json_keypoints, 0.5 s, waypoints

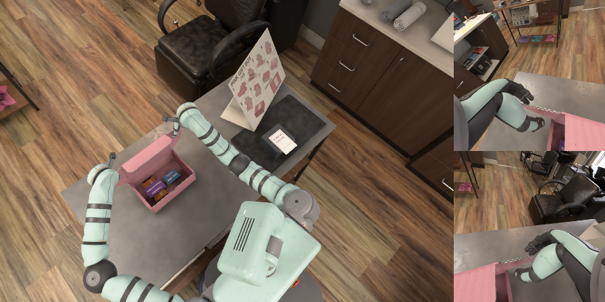R 649 -155 200, 4 47 -88, 66 -68 -33, 37, tips 12 14 105, 18 64 105, 4 64 105. L 652 151 200, 4 -47 -88, -66 -67 33, 37, tips 13 -14 104, 18 -64 105, 4 -64 105. Base. Camera 76 171 1252, 30 -35 -89, -70 -71 4
{"right": {"points": [643.9, -211.0, 306.2, 630.5, -135.2, 209.8, 668.0, -173.9, 191.0], "thumb": [12.4, 14.4, 104.5], "index": [17.5, 64.1, 105.4], "middle": [3.6, 64.0, 105.4]}, "left": {"points": [647.2, 207.1, 305.2, 632.9, 131.4, 209.0, 670.7, 169.7, 190.1], "thumb": [12.6, -14.4, 104.5], "index": [18.0, -64.1, 105.0], "middle": [3.7, -64.1, 105.3]}, "base": [0.0, 0.0, 0.000]}

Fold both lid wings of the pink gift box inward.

{"right": {"points": [644.3, -211.4, 305.9, 634.8, -139.7, 207.6, 664.3, -170.0, 192.8], "thumb": [12.5, 21.2, 104.5], "index": [17.5, 56.9, 105.4], "middle": [3.7, 56.8, 105.5]}, "left": {"points": [647.0, 206.8, 305.4, 636.6, 134.9, 207.2, 666.7, 165.4, 192.2], "thumb": [12.7, -21.3, 104.5], "index": [18.0, -58.5, 105.0], "middle": [3.7, -57.3, 105.4]}, "base": [0.0, 0.1, 0.000]}
